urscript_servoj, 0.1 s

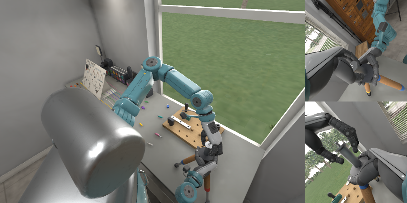R joints 49 4 -83 97 150 41 -18, 421 228 233, 8 99 -9, 100 -9 -3, 35, tips 15 21 123, 23 74 124, 6 68 124. L joints 135 62 -128 120 115 -44 -18, 419 199 292, 0 1 -100, -44 90 1, 34, tips 15 -23 124, 24 -71 126, 7 -71 125. Torso joints 344. Base. Camera 215 -142 863, -4 76 -65, 100 0 -6
servoj([0.8609, 0.0762, -1.4541, 1.6969, 2.6126, 0.7121, -0.3141]) # right
rq_move(163) # right
set_thumb([0.015, 0.021, 0.123]) # right
set_index([0.023, 0.074, 0.124]) # right
set_middle([0.006, 0.068, 0.124]) # right
servoj([2.3510, 1.0753, -2.2306, 2.0981, 2.0002, -0.7653, -0.3134]) # left
rq_move(165) # left
set_thumb([0.015, -0.023, 0.124]) # left
set_index([0.024, -0.071, 0.126]) # left
set_middle([0.007, -0.071, 0.125]) # left
set_torso([0.344])
set_base([0.000, 0.000, 0.0000])

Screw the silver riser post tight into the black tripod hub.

servoj([0.8610, 0.0753, -1.4550, 1.6955, 2.6072, 0.7110, -0.3157]) # right
rq_move(202) # right
set_thumb([0.015, 0.038, 0.120]) # right
set_index([0.023, 0.063, 0.122]) # right
set_middle([0.007, 0.060, 0.121]) # right
servoj([2.4560, 1.0723, -2.3208, 2.2280, 1.6587, -0.7161, 0.2836]) # left
set_base([0.000, 0.000, 0.0001])
